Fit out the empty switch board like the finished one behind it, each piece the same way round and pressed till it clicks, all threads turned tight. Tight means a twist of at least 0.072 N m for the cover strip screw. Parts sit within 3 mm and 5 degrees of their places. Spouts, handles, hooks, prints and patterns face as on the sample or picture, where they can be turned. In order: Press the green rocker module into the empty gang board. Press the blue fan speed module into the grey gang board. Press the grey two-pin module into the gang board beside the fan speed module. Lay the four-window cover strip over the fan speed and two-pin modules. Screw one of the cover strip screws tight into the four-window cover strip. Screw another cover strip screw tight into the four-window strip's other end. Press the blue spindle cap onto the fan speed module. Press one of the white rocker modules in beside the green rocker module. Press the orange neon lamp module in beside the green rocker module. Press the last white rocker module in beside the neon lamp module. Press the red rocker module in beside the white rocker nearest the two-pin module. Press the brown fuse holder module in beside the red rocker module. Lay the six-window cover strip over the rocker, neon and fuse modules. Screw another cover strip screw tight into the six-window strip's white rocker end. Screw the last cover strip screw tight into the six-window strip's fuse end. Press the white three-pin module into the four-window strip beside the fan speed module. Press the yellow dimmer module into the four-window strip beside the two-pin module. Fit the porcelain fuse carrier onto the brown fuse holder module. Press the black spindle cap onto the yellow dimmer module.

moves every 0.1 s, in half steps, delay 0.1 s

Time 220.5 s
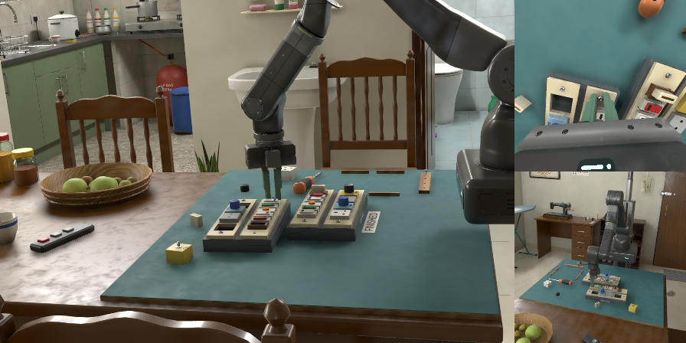C515 R504626660500600500597500525012e543489631

R501498498500388500500
R501498498500390500500
R501500498500390500500
R503500500500388500500
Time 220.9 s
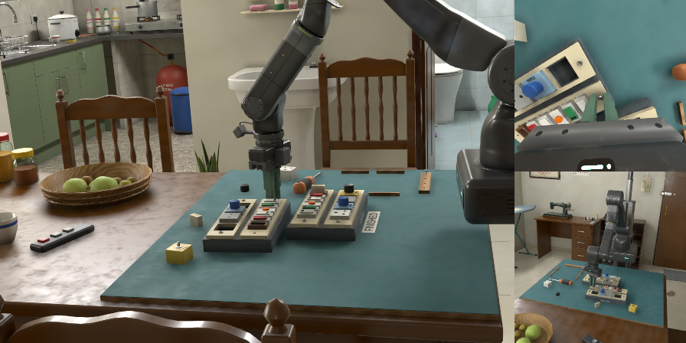C515 R504626660500600500547500588012e543488631

R501498498499388502500
R501498498499390502500
R500498500500390500500
R502500501502388501500
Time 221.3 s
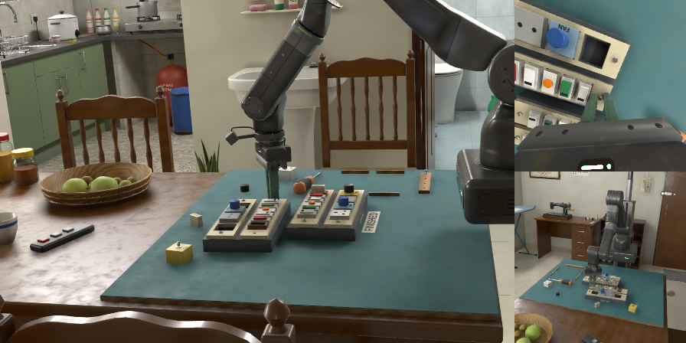C515 R504626660500600499467501594012e543488631

R501500498502388501500
R501498498500388500500
R501498498500388500500
R503498500500390500500
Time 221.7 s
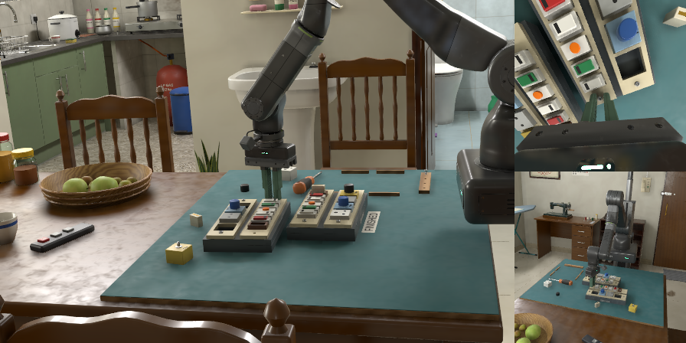C515 R504626660500600500408500539012e543489631

R503498500500390500500
R501498498500388500500
R501500498500388500500
R501500498500388500500
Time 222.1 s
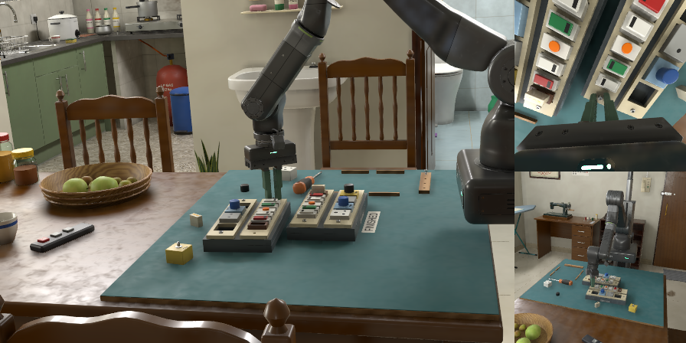C515 R504626660501600500409501459012e543489631

R500498500499396502500
R500498500499436502500
R503498500500476500500
hold
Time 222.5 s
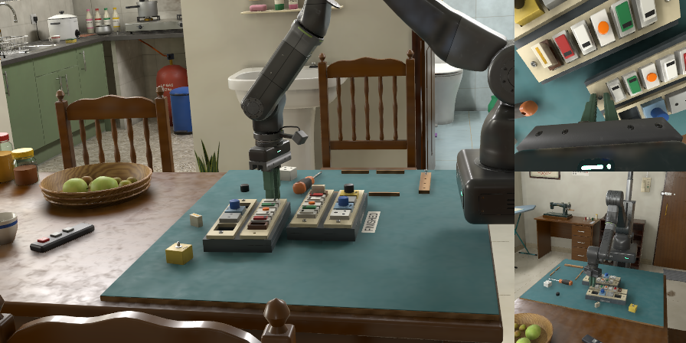C515 R504626660500600500448500415012e543489631

hold
R501498498502502501488
R501496498502508501500
R501496498500546500500
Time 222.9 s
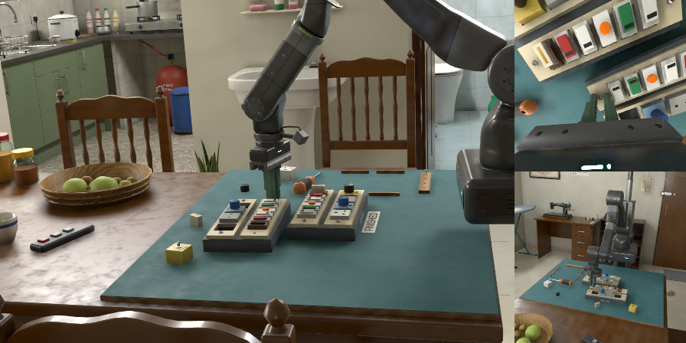C515 R504626660500600500448500415012e543488631

R501498498500588500500
R503498500500608500500
R501498498500610500500
R501498498500612500500
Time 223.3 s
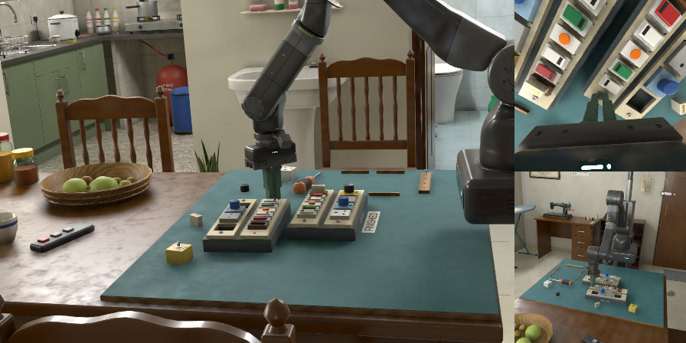C515 R504626660500600500407500462008e543488631

R501498498500612500500
R501498498500612500500
R501498498500612500500
R501498498500610500500
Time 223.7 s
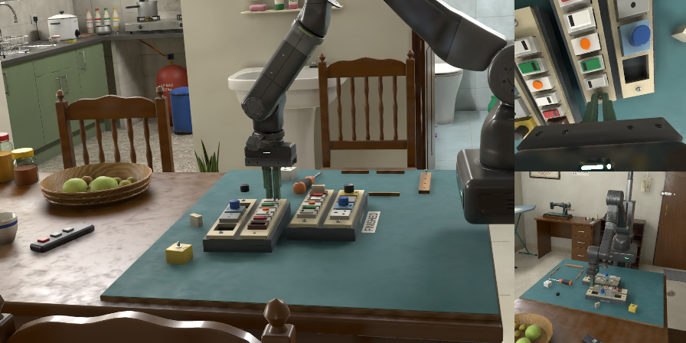C515 R504626660500600500410500543008e543488631

R500498500500610500500
R500498500500612500500
R500498500500612500500
R500498500500612500500
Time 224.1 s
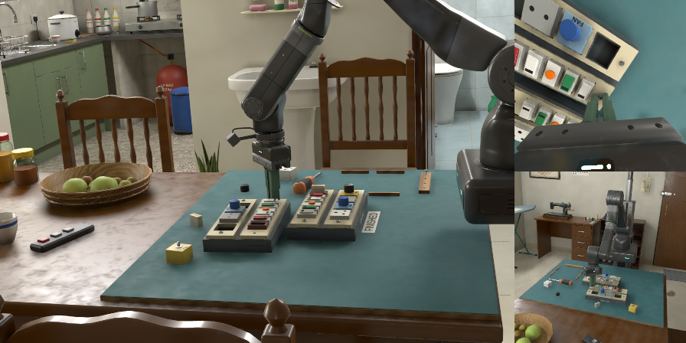C515 R504626660500600500471500596008e543488631

R500498500502612501500
R500498500502610501500
R500496500500610500500
R500496500500612500500
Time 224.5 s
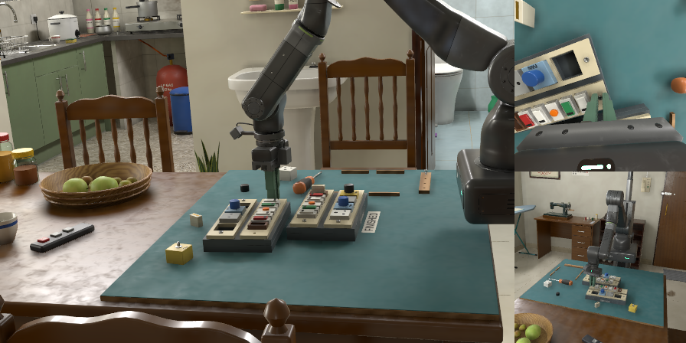C515 R504626660500600500550500586008e543488631

R500496500500612500500
R500496500502610501500
R500496500502610501500
R502496501500612500500
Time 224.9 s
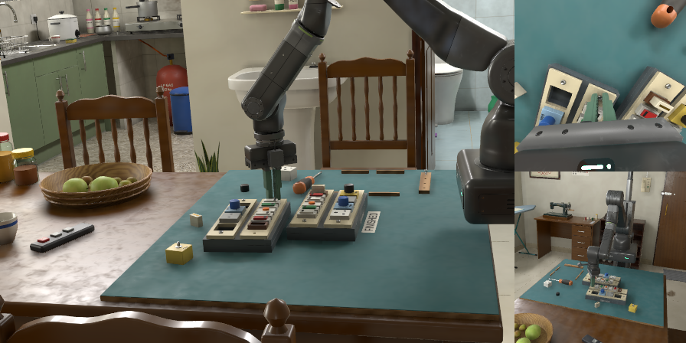C515 R504626660500600500598500522008e543488631

R502496501500612500500
R502496501500612500500
R502496501503612500500
R502496501501610498500
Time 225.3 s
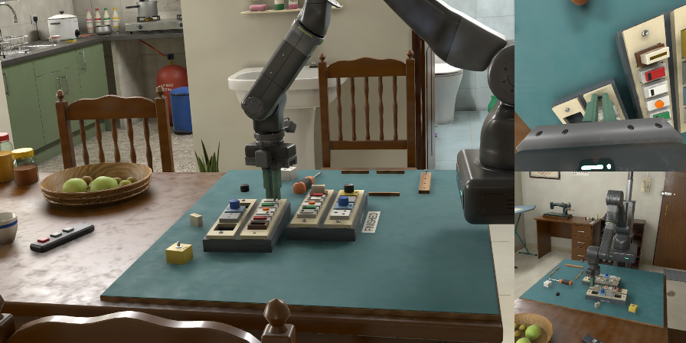C515 R504626660500600499581500442008e543488631

R502496501500610500500
R502496501502612501500
R502496501502604501500
R502496501500566500500
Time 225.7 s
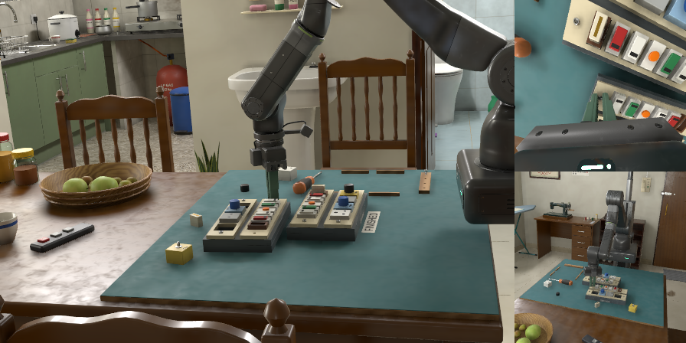C515 R504626660500600500513500401008e543488631

hold
hold
hold
R503496500502500501510
R503496500502500501505
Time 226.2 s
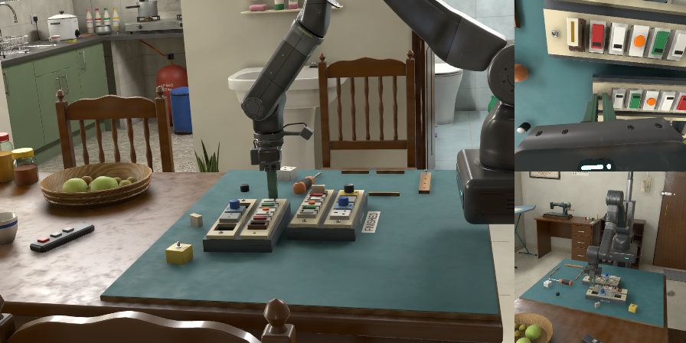C515 R504626660500600499494499400008e543488631

hold
hold
hold
hold
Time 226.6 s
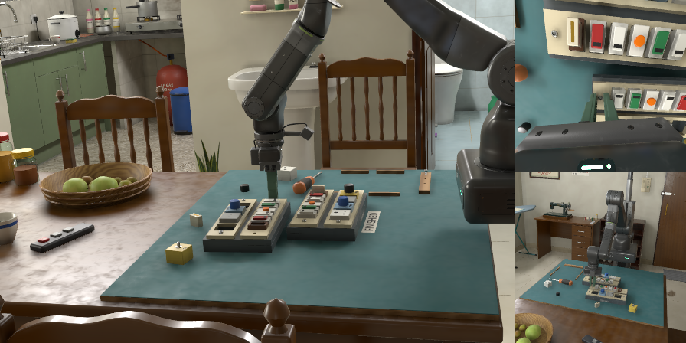C515 R504626660500600500493500400013e543488631

R501500498501474498500
R501500498500430500500
R501500498500400500500
R500498500500390500500
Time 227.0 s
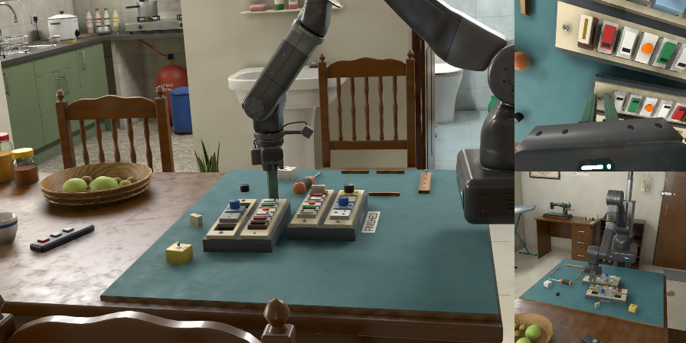C515 R504626660500600500517500401013e543488631

R501498498500388500500
R501498498500390500500
R503498500500390500500
R501498498500388500500
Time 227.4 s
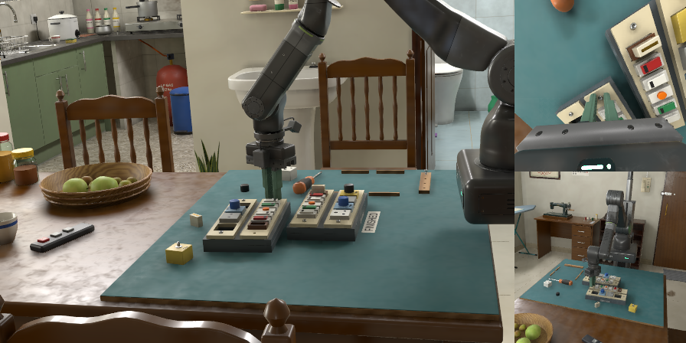C515 R504626660500600500584500445013e543488631

R501500498500388500500
R501500498500388500500
R503498500500390500500
R503498500500390500500
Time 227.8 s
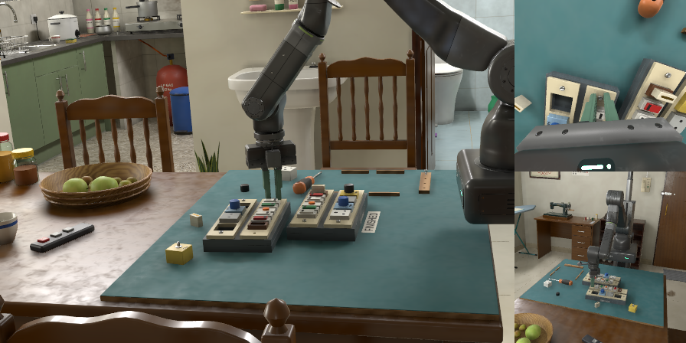C515 R504626660500600500597500525013e543488631

R501498498500388500500
R500498500500388500500
R500498500500388500500
R501498498500390500500
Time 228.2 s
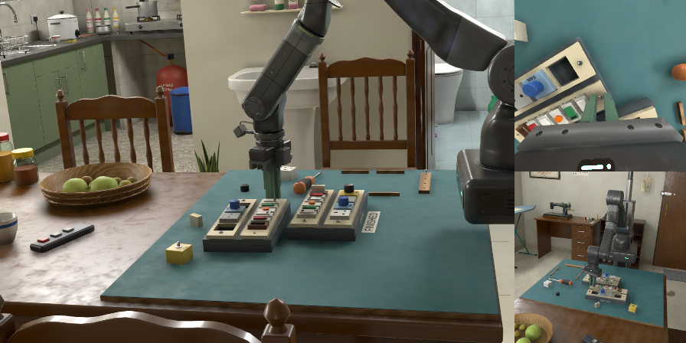C515 R504626660500600500547500588013e543488631

R501500498500390500500
R503500500500388500500
R503498500500388500500
R501498498500388500500
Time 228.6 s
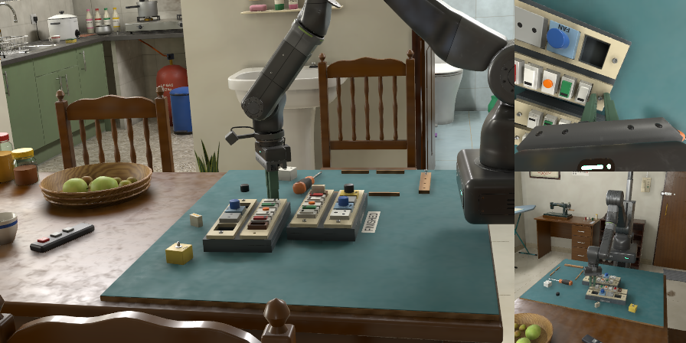C515 R504626660500600500467500594013e543488631

R501498498500388500500
R501498498500390500500
R503498500500390500500
R501498498500388500500
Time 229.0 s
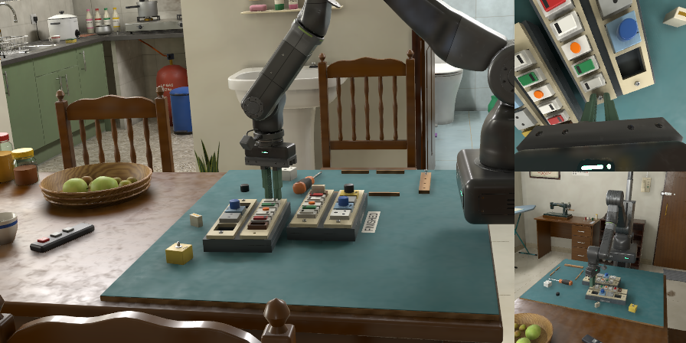C515 R504626660501600500408501539013e543488631

R501500498499388502500
R500500500499390502500
R502498501502390501500
R503498500502388501500
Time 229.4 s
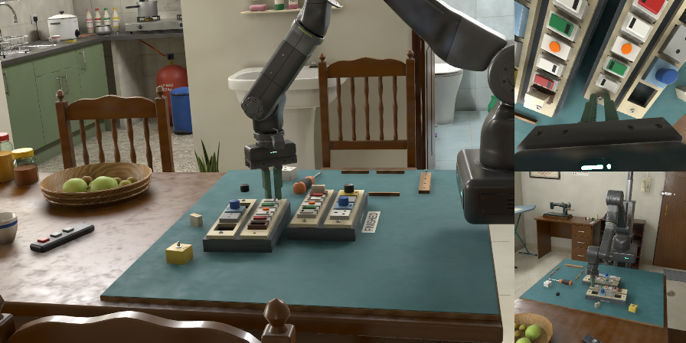C515 R504626660500600500409500459013e543488631

R501498498500412500500
R501498498500458500500
R501498498500490500500
hold
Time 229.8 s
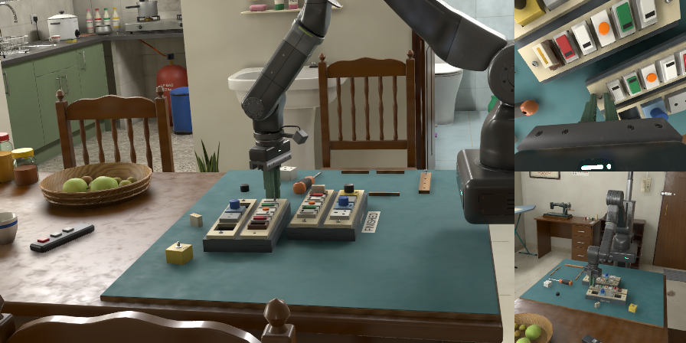C515 R504626660500600500448500415013e543488631

hold
R501500498500500500487
hold
hold
hold
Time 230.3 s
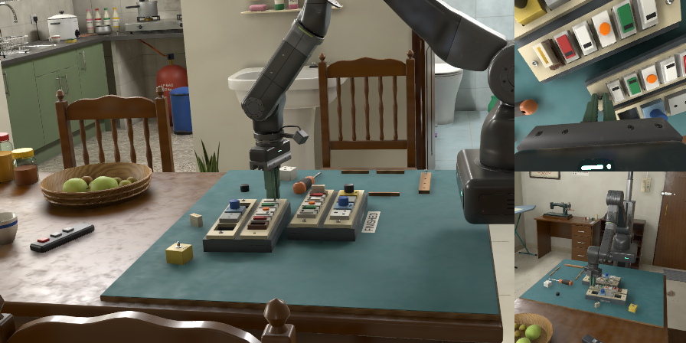C515 R504626660500600500448500414008e543488631

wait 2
R502498501500526500500
R502498501500568500500
R503498500500600500500
R501498498500610500500
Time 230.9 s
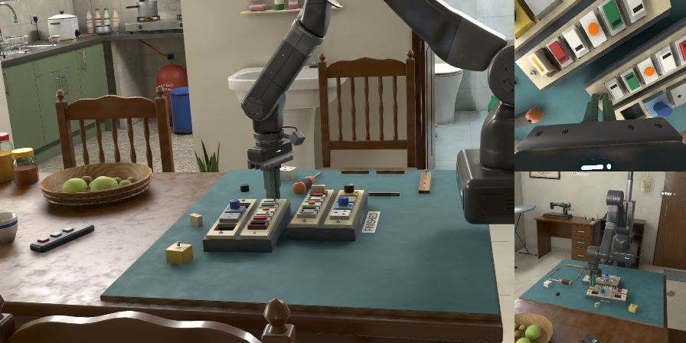C515 R504626660500600500430500428007e543488631

R501498498500610500500
R501498498500612500500
R501498498500612500500
R500498500500612500500
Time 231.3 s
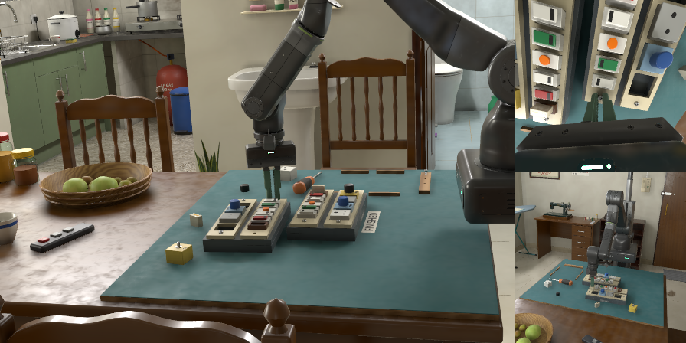C515 R504626660500600500400500503007e543488631

R500498500500612500500
R500498500500610500500
R500498500501610498500
R500498500501612498500
